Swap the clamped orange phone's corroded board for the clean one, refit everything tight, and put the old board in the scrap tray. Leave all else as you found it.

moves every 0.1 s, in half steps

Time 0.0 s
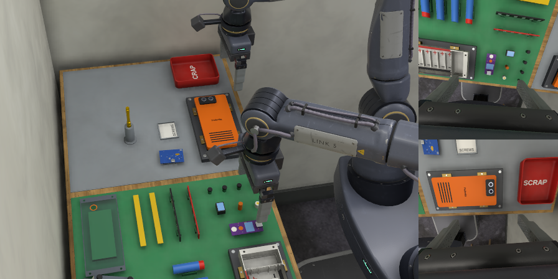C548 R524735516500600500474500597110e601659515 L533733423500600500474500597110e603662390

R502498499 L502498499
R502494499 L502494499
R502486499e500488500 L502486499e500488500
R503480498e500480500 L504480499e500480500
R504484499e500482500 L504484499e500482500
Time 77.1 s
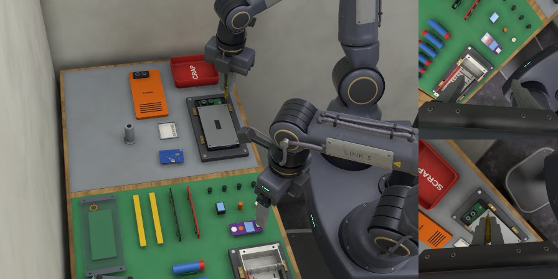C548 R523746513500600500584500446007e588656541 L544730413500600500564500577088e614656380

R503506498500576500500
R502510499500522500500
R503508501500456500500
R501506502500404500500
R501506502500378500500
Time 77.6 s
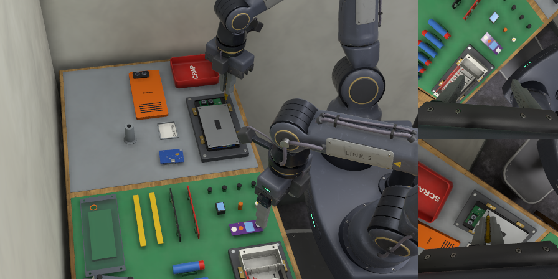C548 R523747513500600500583500445007e588656541 L544730413500600500564500577088e614656380

R501506502500372500500
R501506502500370500500
R501506502500372500500
R501506502500372500500
R501506502500372500500
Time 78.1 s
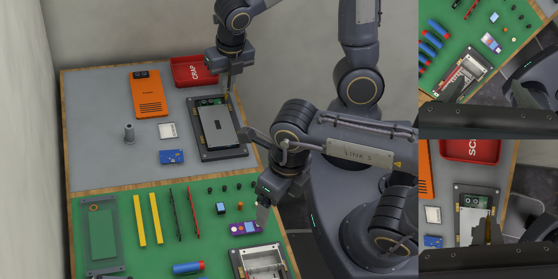C548 R522747513500600500587500550007e588656541 L544730413500600500564500577088e614656380

R500506500500370500500
R500506500500374500500
R500506500501370502500
R500506500501372502500
R500506500500372500500
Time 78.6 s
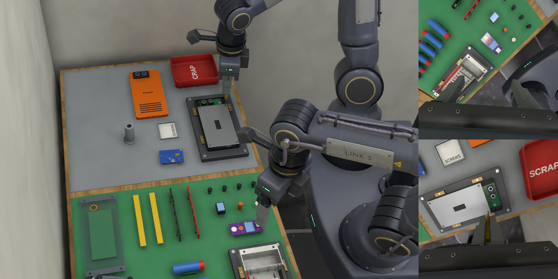C548 R522747512500600500492500600007e588656542 L544730413500600500564500577088e614656380

R500506500500372500500
R501506502500374500500
R503506501499372503500
R503506501498372501500
R503506501500370500500e496506512
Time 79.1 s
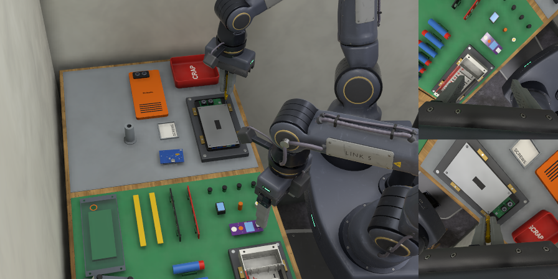C548 R523747512500600500407500536007e588657543 L544730413500600500564500577088e614656380

R502506499500372500500
R503506501500374500500
R503506501500374500500
R503506501500372500500
R501506502498372501500
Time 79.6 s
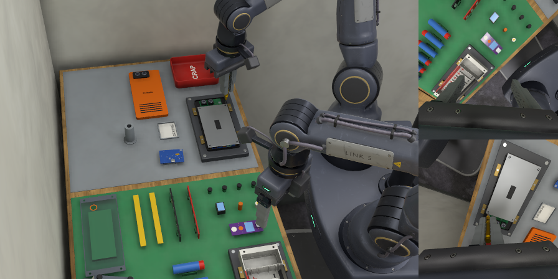C548 R523747512500600500427500431007e587658545 L544730413500600500564500577088e614656380

R501506502498382501500
R501506502500422500500
R501506502500466500500
hold
hold
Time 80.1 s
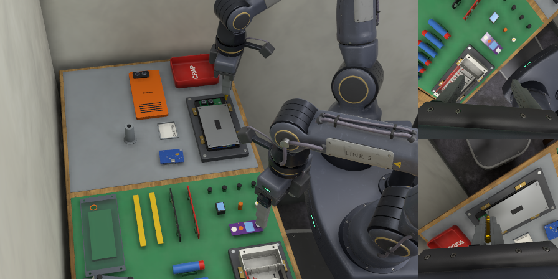C548 R523747512500600500475500403007e587658546 L544730413500600500564500577088e614656380

hold
hold
R503500501
R503494501501506502500
R502494499501548502500
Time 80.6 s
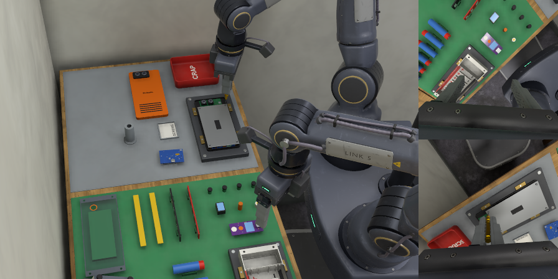C548 R523746513500600500473500404007e587658545 L544730413500600500564500577088e614656380

R502494499500594500500
R500498500500622500500
R500498500500624500500
R500498500500624500500
R500498500500626500500
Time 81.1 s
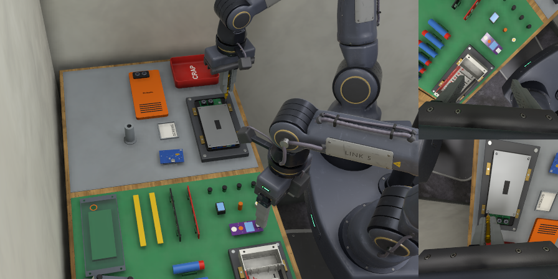C548 R523746512500600500405500468007e588657544 L544730413500600500564500577088e614656380

R500498500500626500500
R502498499500624500500
R503500501500624500500
R501500502500624500500
R500498500500624500500
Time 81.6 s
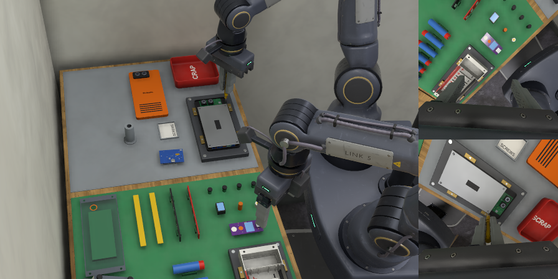C548 R522746513500600500431500572007e588657543 L544730413500600500564500577088e614656380

R502498499500626500500
R503500501500626500500
R503500501500624500500
R501498502500626500500
R501498502500624500500
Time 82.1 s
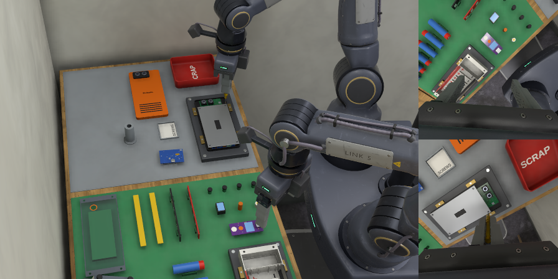C548 R522746513500600500535500594007e588656542 L544730413500600500564500577088e614656380

R503498501500624500500
R503500501500624500500
R503500501500624500500
R503500501500624500500
R502498499500624500500
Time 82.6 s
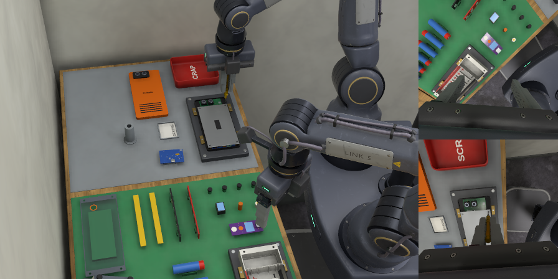C548 R522746513500600500600500509007e588656541 L544730413500600500564500577088e614656380

R503498498500624500500
R503498501500626500500
R503500501501618502500e501502504
R503504501501574502500
R503510501500522500500
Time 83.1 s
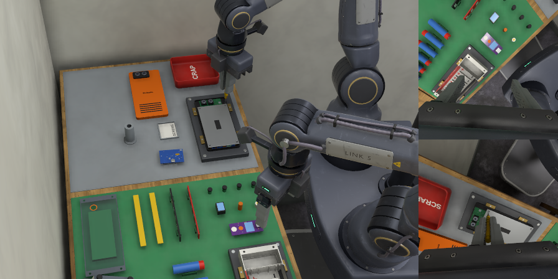C548 R523746513500600500563500422007e589656541 L544730413500600500564500577088e614656380

R502508499500456500500
R502506499500404500500
R502506499500378500500
R501506502500374500500
R501506502499374498500
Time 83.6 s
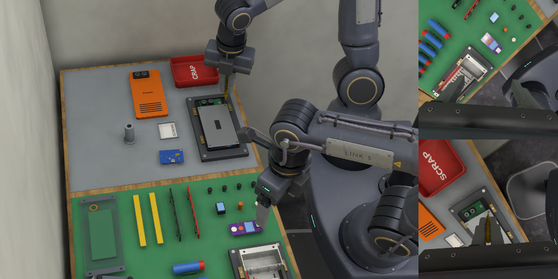C548 R522747513499600500599501485007e588656541 L544730413500600500564500577088e614656380

R501506502499370498500
R503506501502370499500
R503506501500374500500
R503506501500372500500
R501506502502372499500
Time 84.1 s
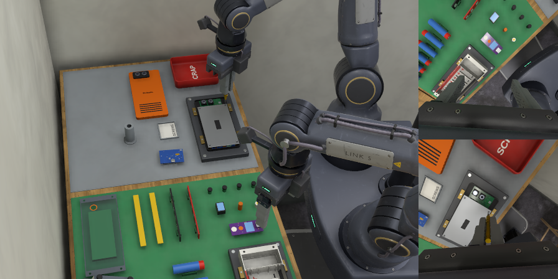C548 R522747512500600499556501583007e588656542 L544730413500600500564500577088e614656380

R501506502503370501500
R501506502500374500500
R501506502500372500500
R501506502501374502500
R501506502501374502500
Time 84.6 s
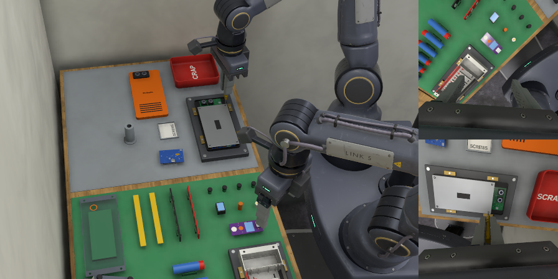C548 R522746512500600499450501586007e588657543 L544730413500600500564500577088e614656380

R501506502501372502500
R501506502503372501500
R501506502501372502500e495506511
R501506502501372502500
R501506502501374502500
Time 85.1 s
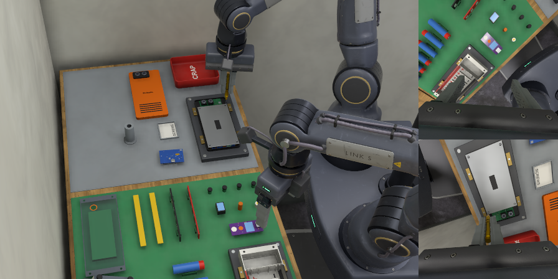C548 R523746512500600500400500492007e587658545 L544730413500600500564500577088e614656380

R501506502501372502500
R501506502500372500500
R501506502500374500500
R501506502498382501500
R501506502498422501500
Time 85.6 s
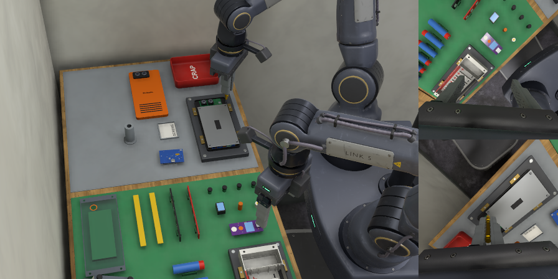C548 R523746512500600500463500407007e587658546 L544730413500600500564500577088e614656380

R500506500
R500506500501492502500
hold
hold
hold
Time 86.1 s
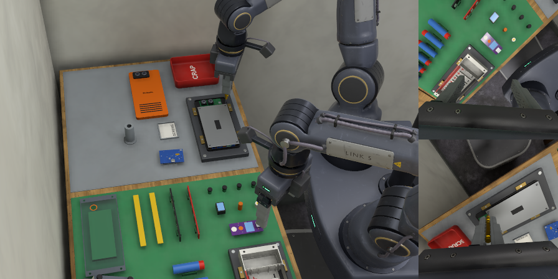C548 R523746512500600500475500403007e587658546 L544730413500600500564500577088e614656380

R500500500
R500494500500508500500
R500492500500548500500
R502494499500594500500
R502498499498620501500
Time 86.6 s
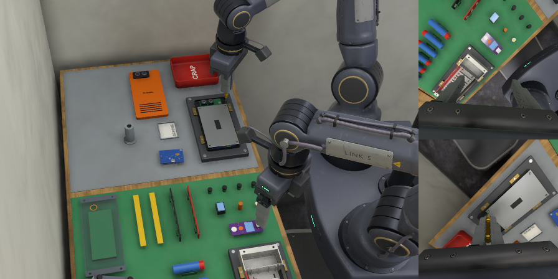C548 R523746512501600500445500417007e587658545 L544730413500600500564500577088e614656380

R502500499499626503500
R502498499500626500500
R500498500500626500500
R500498500500626500500
R501500502500626500500
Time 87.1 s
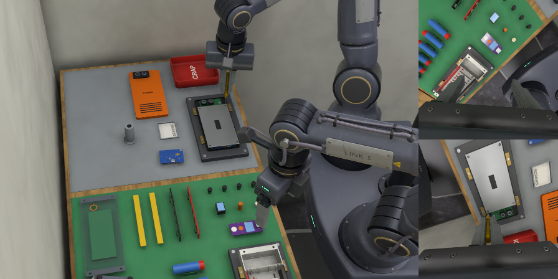C548 R522746512500600500400500502007e588657544 L544730413500600500564500577088e614656380

R502500499500624500500
R502500499500624500500
R500498500500626500500
R501498502500624500500
R501498502500626500500
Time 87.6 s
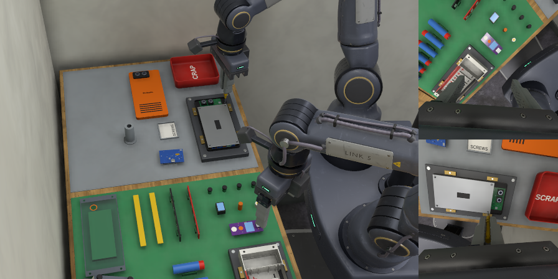C548 R522746512500600500469500595007e588657542 L544730413500600500564500577088e614656380

R503500501500624500500
R503498501500626500500
R503498501500624500500
R501498502500628500500
R503500501498624501500
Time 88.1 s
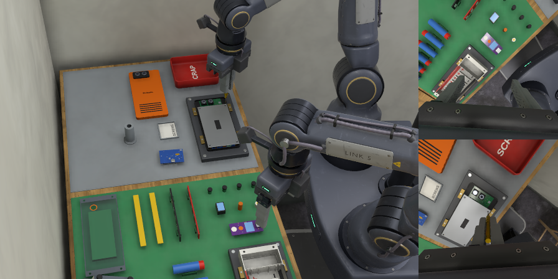C548 R522746513500600500572499570007e588656541 L544730413500600500564500577088e614656380

R503500501498624501500
R503498501500624500500e499502503
R502498499500626500500
R503500501500626500500
R503498498500626500500
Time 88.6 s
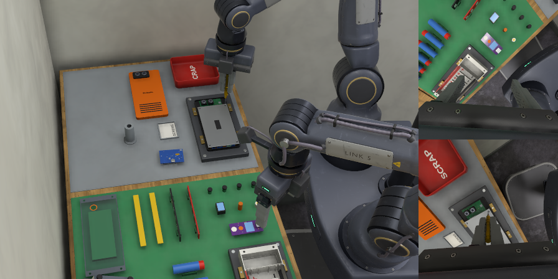C548 R523746513500600500594500466007e589656541 L544730413500600500564500577088e614656380

R503500498500618500500
R503504501500576500500
R503510501500520500500
R501508502500456500500
R500506500500404500500
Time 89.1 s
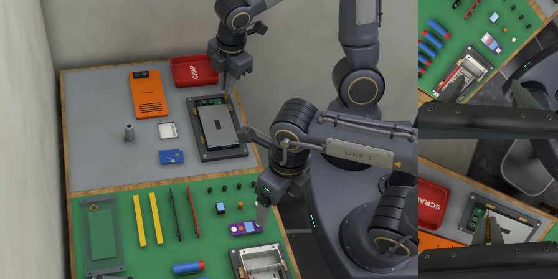C548 R523746513500600500571500430007e588656541 L544730413500600500564500577088e614656380

R500506500500378500500
R501506502500372500500
R501506502500372500500
R501506502500374500500
R500506500500370500500
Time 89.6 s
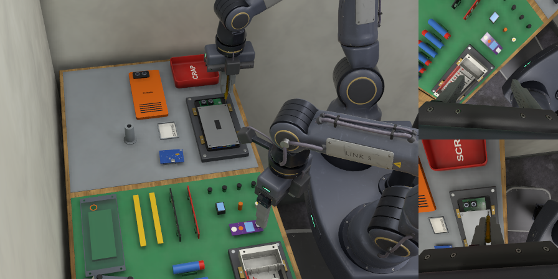C548 R522746513500600500595500530007e588656542 L544730413500600500564500577088e614656380

R500506500500372500500
R500506500501370502500
R501506502501372502500
R501506502500372500500
R501506502500374500500e493506512
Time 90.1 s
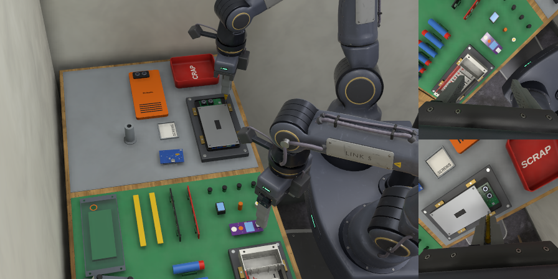C548 R522746512500600500513500599007e588657542 L544730413500600500564500577088e614656380

R500506500500374500500
R500506500501372502500
R502506499501372502500
R503506501501372502500
R503506501500374500500
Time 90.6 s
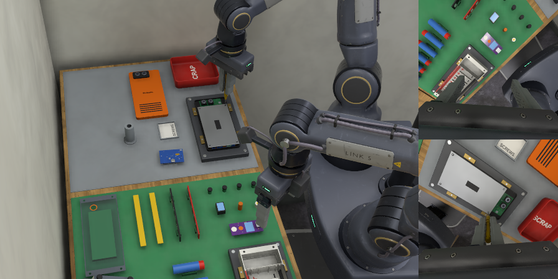C548 R522746512500600500417500556007e587657544 L544730413500600500564500577088e614656380

R503506501500372500500
R503506501500372500500
R503506501500372500500
R503506501500372500500
R503506501500370500500
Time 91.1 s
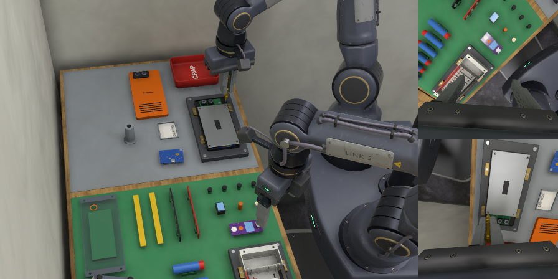C548 R523746512500600500413500450007e587658545 L544730413500600500564500577088e614656380

R501506502500372500500
R502506503500380500500
R501506502500424500500
R501506502500468500500
hold
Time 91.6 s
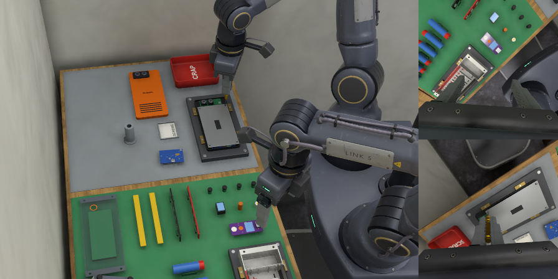C548 R523746512501600500475500403007e587658546 L544730413500600500564500577088e614656380

hold
R501502502
R502500499
R498500494501498502500
R495498489501502502500
R493490490500516500500
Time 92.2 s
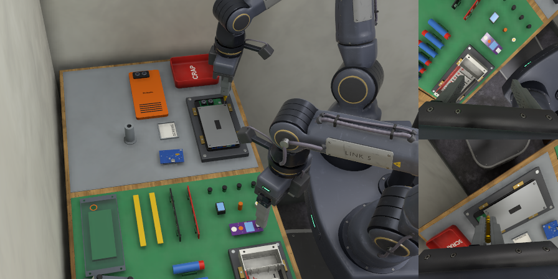C548 R522746511500600500473500404007e586659546 L544730413500600500564500577088e614656380

R495482496500538500500
R494484499498570501500
R493490497500598500500
R492494498500610500500
R492498498500612500500e489502502
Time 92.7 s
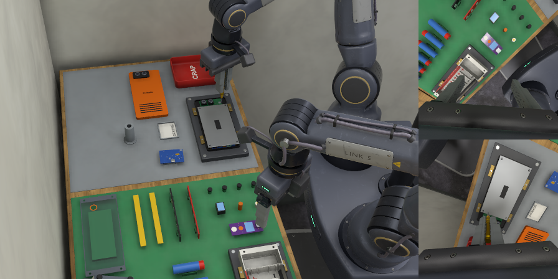C548 R520744510500600500414500448007e585658545 L544730413500600500564500577088e614656380

R492498498500614500500
R491498497500614500500
R491498497500614500500
R491500497500616500500
R492500498500618500500
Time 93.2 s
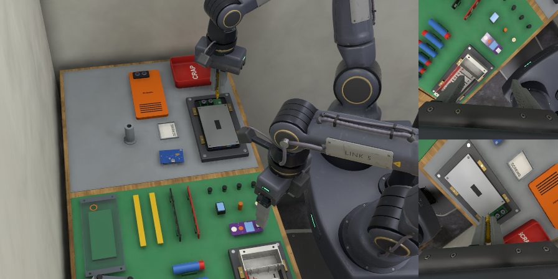C548 R517743510500600500407500537007e582658544 L544730413500600500564500577088e614656380

R493498497500616500500
R493498497500614500500
R491500497500614500500
R491500497500614500500
R492500498500616500500
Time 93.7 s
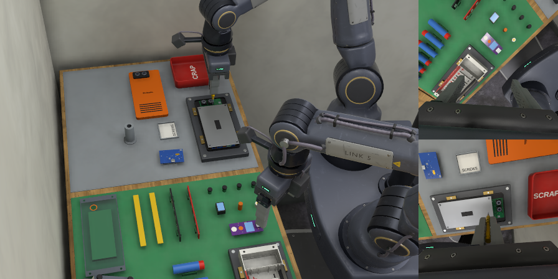C548 R514744509500600500494500600007e580658542 L544730413500600500564500577088e614656380

R493500497500616500500
R492500498500616500500
R492500498500614500500
R492500498500614500500
R492500496500616500500
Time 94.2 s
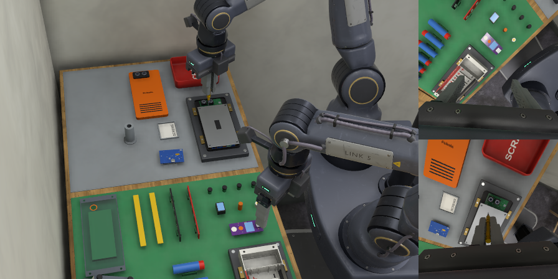C548 R511744509500600500583500556007e578658540 L544730413500600500564500577088e614656380

R492500496500614500500e491502497
R492500498500614500500
R492500498500616500500
R491500497501614502500
R492500498501610502500
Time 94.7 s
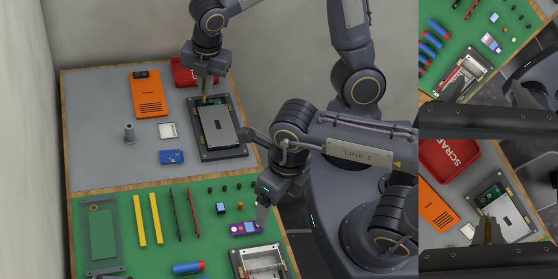C548 R509744508500600500591500458007e576658537 L544730413500600500564500577088e614656380

R493500497500596500500
R496500498500572500500
R497500499500540500500
hold
hold
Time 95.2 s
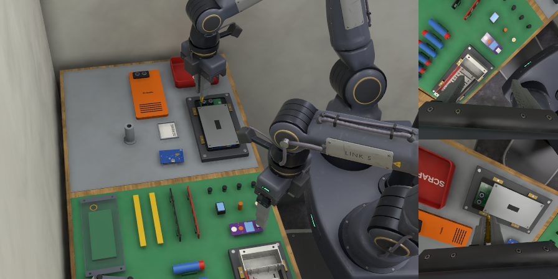C548 R507745508501600500564500424007e575658536 L544730413500600500564500577088e614656380

R503498501501500502500
hold
hold
R499504506
R497506509
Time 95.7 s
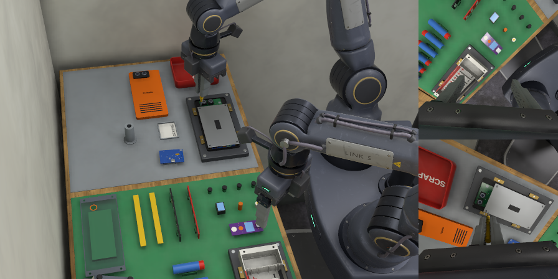C548 R507745508500600500564500423007e575658536 L544730413500600500564500577088e614656380

R497506509
R499506506
R501508502
R502508499500492500500
R502506499500452500500
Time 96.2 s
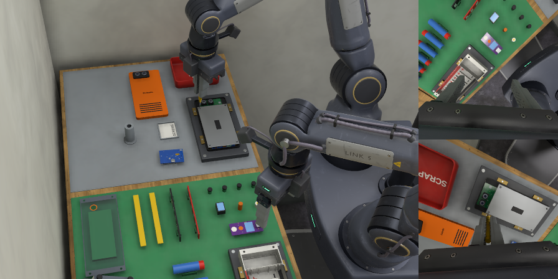C548 R507747509500600501568500427007e574658536 L544730413500600500564500577088e614656380

R500506500499406498500
R500506500499378498500
R501506502500372500500
R503506501498372501500e496510519
R503506501500372500500
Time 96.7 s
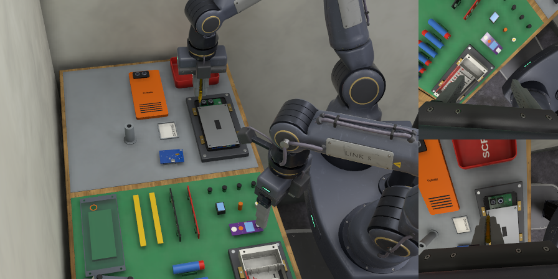C548 R506747509500600500597500525007e573659539 L544730413500600500564500577088e614656380

R502506499500374500500
R502506499500376500500
R503506501499372498500
R503506501502374499500
R503506501502374499500
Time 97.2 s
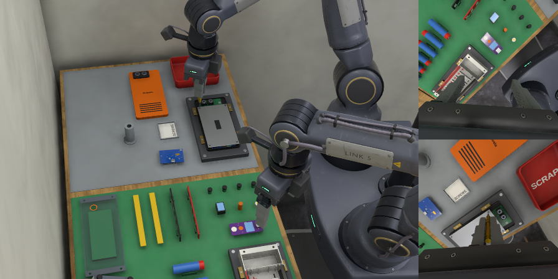C548 R506747509499600500521500598007e572661542 L544730413500600500564500577088e614656380

R503506501500374500500
R503506501500374500500e490512521
R503506501500372500500
R501506502502374499500
R503506501502372499500
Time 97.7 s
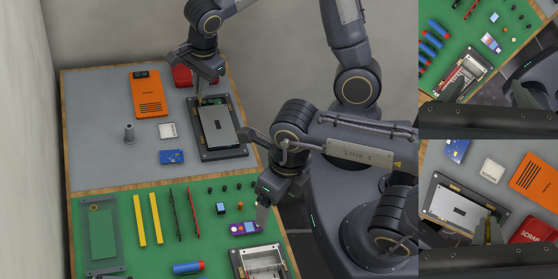C548 R506747509500600500421500561007e571663546 L544730413500600500564500577088e614656380

R503506501500376500500
R501506502500374500500
R501506502500372500500e491518523
R501506502501372502500
R501506502499372503500
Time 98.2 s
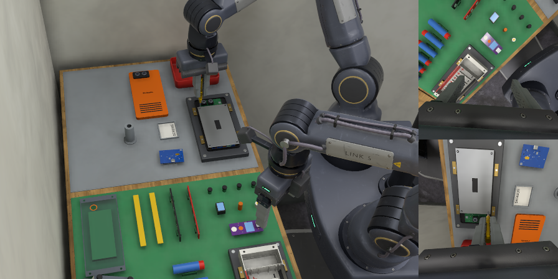C548 R507747509501600500406500466007e569667551 L544730413500600500564500577088e614656380

R501506502498374501500
R501506502500372500500
R501506502501382502500e488522525
R501506502499422503500
R501506502498470501500
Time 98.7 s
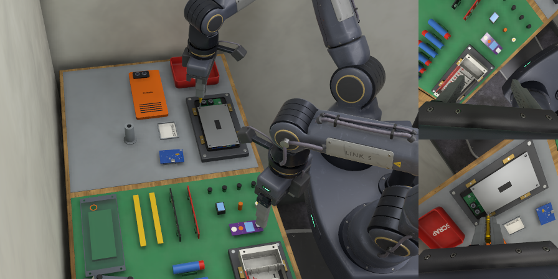C548 R507747509500600500478500402007e567671556 L544730413500600500564500577088e614656380

hold
hold
hold
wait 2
R500500500
R500494500500508500500
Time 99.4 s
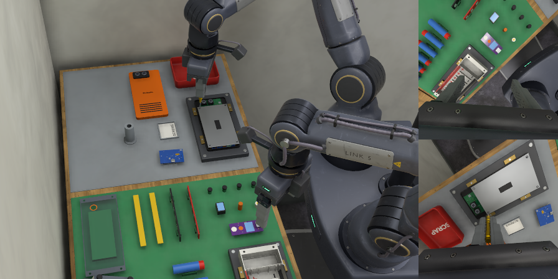C548 R507747509500600500479500402007e567671556 L544730413500600500564500577088e614656380

R502494499500548500500
R502494499501594502500
R502496499501620502500
R502498499500626500500
R502498499500622500500
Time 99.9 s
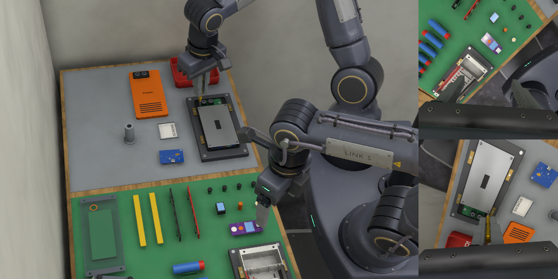C548 R507746509500600500416500445007e569667551 L544730413500600500564500577088e614656380

R500498500500624500500
R500498500500624500500e504492488
R500500500500624500500
R501500502500624500500
R502498499500624500500
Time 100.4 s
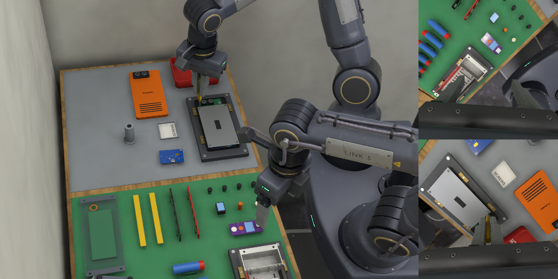C548 R506746509500600500415500552007e571664547 L544730413500600500564500577088e614656380

R502498499500624500500
R502498499500626500500
R501498502500624500500
R501498502500624500500
R501498502500626500500
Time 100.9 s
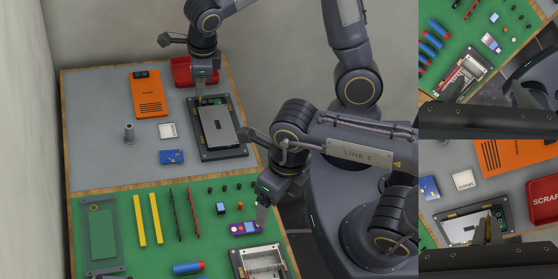C548 R506746509500600500509500600007e572661542 L544730413500600500564500577088e614656380

R503498501500626500500e502496492
R503498501500622500500
R503500501500624500500
R503500501500626500500
R503500501500628500500
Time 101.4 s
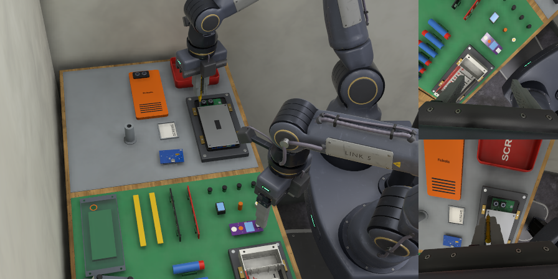C548 R506746509500600500594500535007e573660540 L544730413500600500564500577088e614656380

R503498501500624500500
R504498499500624500500
R503498501501622502500
R502500499501620502500
R502504499500576500500
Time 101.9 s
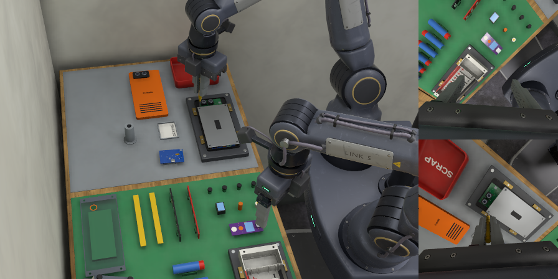C548 R507746509500600500574500432007e574658536 L544730413500600500564500577088e614656380

R503510501500520500500
R501508502500456500500e492506510
R501506502500404500500e491508516
R501506502500378500500
R501506502500372500500
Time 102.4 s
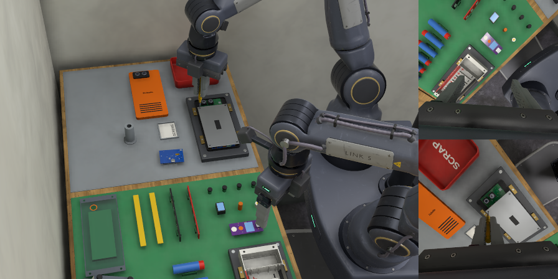C548 R506747509500600500595500468007e573659538 L544730413500600500564500577088e614656380

R501506502500372500500
R501506502500370500500
R500506500500372500500
R500506500501374502500
R500506500501374502500e492512517
